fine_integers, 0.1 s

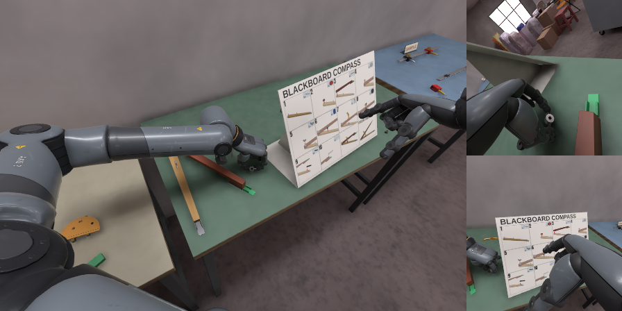R 563 -153 245, -12 49 -87, 97 25 1, 70, tips 17 -13 122, 29 105 124, 6 44 75, -13 40 67. L 563 114 17, 9 0 -100, -46 89 -4, 16, tips 16 -21 123, 25 -64 125, 6 -44 65, -13 -41 57. Base. Head 19 49. Camera 123 26 570, 62 22 -75, 33 -94 0
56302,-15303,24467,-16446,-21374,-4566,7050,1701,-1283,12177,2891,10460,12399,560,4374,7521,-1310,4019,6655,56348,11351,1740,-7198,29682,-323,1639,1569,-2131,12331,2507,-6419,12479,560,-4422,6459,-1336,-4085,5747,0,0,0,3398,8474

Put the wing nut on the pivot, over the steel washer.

56348,-15308,24437,-16446,-21376,-4567,7045,1724,-1332,12189,2881,10526,12374,560,4389,7484,-1320,4018,6599,56364,11338,1572,-7194,29688,-362,115,1790,-3311,12098,2409,-5475,12187,560,-4460,6346,-1338,-4307,5615,0,0,0,3401,8475
